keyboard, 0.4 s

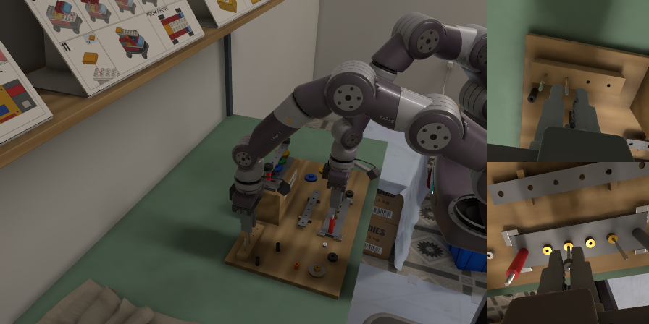R 257 705 886, -1 100 1, 39 0 92, 11. L 8 691 775, 0 100 0, 39 0 92, 13. Base. Camera 789, 0 54 84, 100 1 0

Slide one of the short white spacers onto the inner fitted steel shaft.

R> a1 f34 x11 L> a1 f23
